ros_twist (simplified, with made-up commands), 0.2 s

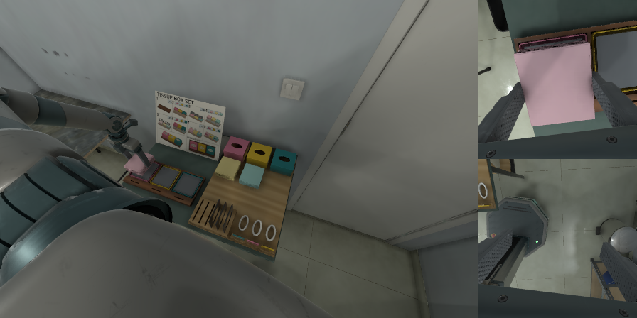R 351 -328 551, 0 0 -100, 0 -100 0, 128. L 306 737 97, 0 0 -100, 19 -98 0, 92. Base. Camera 116 39 838, 50 30 -81, 52 -86 0

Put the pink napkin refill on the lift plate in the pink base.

right_twist: {linear: {x: 0.000, y: -0.002, z: 0.000}, angular: {x: 0.00, y: 0.00, z: 0.00}}
right_gripper: {position: 0.128}
left_twist: {linear: {x: 0.000, y: 0.000, z: -0.085}, angular: {x: 0.00, y: 0.00, z: 0.00}}
left_gripper: {position: 0.090}
cmd_vel: {linear: {x: 0.000, y: 0.000}, angular: {z: 0.00}}
